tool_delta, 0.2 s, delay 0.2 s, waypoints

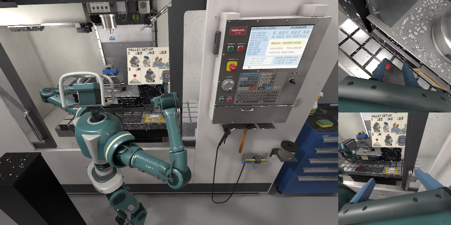R -42 433 794, -12 39 91, 96 -17 21, 110. L -643 714 1293, -25 83 50, 89 0 45, 43. Base. Camera 1886, -2 55 83, 100 3 0

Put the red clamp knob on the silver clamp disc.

R501501501 L451484582508504490500 B500500500
